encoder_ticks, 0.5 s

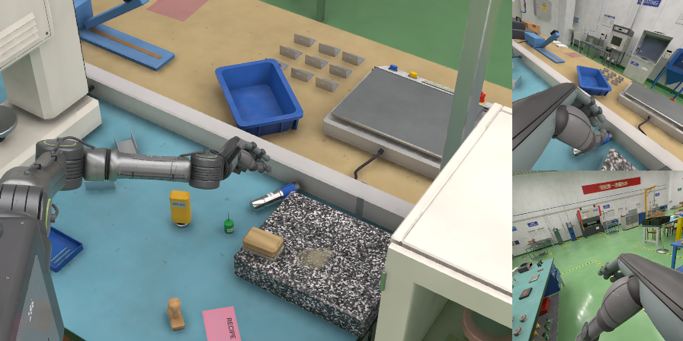R joints 17 62 137 17 -100 118, 597 -507 462, 76 11 -64, 25 -96 14, 114, tips 18 -13 147, 25 124 148, 5 125 149, -15 125 145, -33 123 122. L joints -9 60 89 1 -58 145, 508 843 176, 74 22 -64, 29 -96 0, 13, tips 18 -41 148, 28 -71 149, 7 -71 149, -12 -47 78, -25 -46 71. Torso joints 915. Camera 476 -764 1629, 1 74 -68, 100 -1 -1
2247,2754,3601,2241,908,3385,114,18,-13,147,25,124,148,5,125,149,-15,125,145,-33,123,122,1945,2730,3066,2059,1389,3695,13,18,-41,148,28,-71,149,7,-71,149,-12,-47,78,-25,-46,71,915

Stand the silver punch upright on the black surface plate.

2247,2755,3602,2242,908,3386,114,18,-13,147,25,124,148,5,125,149,-15,125,145,-33,123,122,2070,2795,2962,2348,1230,3433,50,18,-22,148,28,-89,149,7,-90,149,-12,-47,78,-25,-46,71,915
